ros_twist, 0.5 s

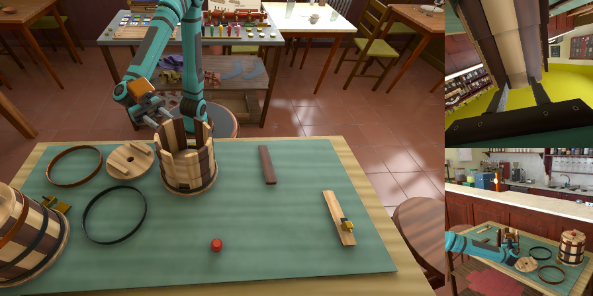R 583 159 192, 42 91 6, -91 42 -1, 46. Base. Camera 1002 485 661, -62 -18 -76, -32 95 3

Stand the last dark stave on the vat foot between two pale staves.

twist: {linear: {x: -0.052, y: -0.027, z: 0.077}, angular: {x: -0.11, y: 0.19, z: -0.11}}
gripper: {position: 0.046}
cmd_vel: {linear: {x: 0.000, y: 0.000}, angular: {z: 0.000}}
